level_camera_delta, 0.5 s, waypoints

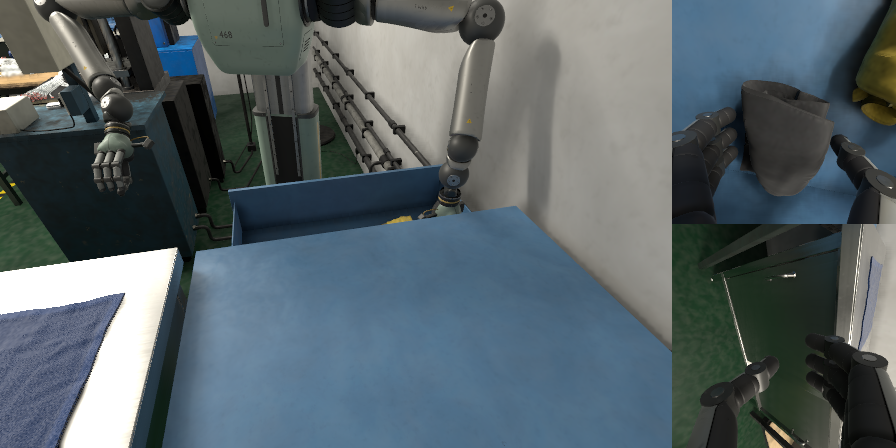R -587 480 775, 12 64 -76, 10 -77 -64, 27, tips 0 -14 145, 23 31 147, 0 31 147, -23 31 147. L 308 702 792, 2 100 -3, -35 3 94, 99, tips 0 59 145, 23 -57 147, 0 -58 147, -23 -58 147. Base. Camera 1378, -1 62 78, 100 2 0

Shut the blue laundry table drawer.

R500500500500500500501t500499500i500500500m500500500r500500500 L458360534474506492501t500501500i500500500m500500500r500500500 B500500500
